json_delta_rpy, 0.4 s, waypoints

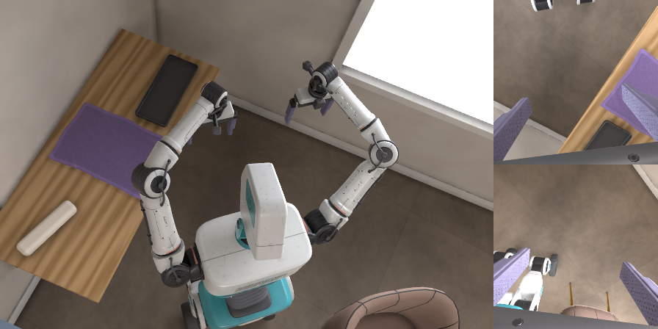R 442 -334 397, 0 0 -100, 0 -100 0, 128. L 437 24 423, 0 0 -100, 0 100 0, 128. Base. Camera -251 292 1863, 35 -23 -91, -30 -95 12

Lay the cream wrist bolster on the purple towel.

{"right": {"position": {"x": 3.4, "y": -0.4, "z": -0.9}, "rotation": {"roll": 0.0, "pitch": 0.2, "yaw": 0.0}}, "left": {"position": {"x": 2.7, "y": -0.5, "z": -1.2}, "rotation": {"roll": 0.0, "pitch": 0.2, "yaw": 0.0}}, "base": {"forward": 77.5, "left": -0.2, "turn_left": -0.7}}
